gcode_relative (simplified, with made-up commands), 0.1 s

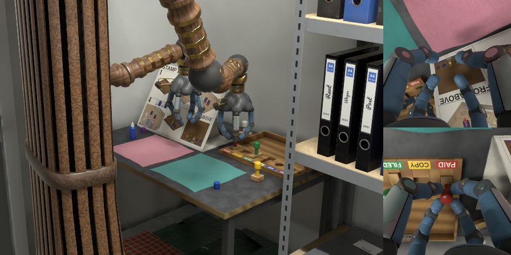R 593 152 73, 2 1 -100, 53 85 2, 26, tips 0 -24 178, 23 0 179, 0 22 179, -22 0 179. L 440 282 129, 0 0 -100, -56 83 0, 49, tips 0 34 179, 33 0 179, 0 -34 179, -34 0 179. Base. Camera -583 -1586 841, 46 82 -33, 87 -49 1

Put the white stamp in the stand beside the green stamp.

T1 G91 G1 X-0.5 Y-1.4 Z9.5 A0.0 B0.0 C0.0 S47.5
T2 G91 G1 X0.0 Y0.0 Z0.0 A0.0 B0.0 C0.0 S48.7
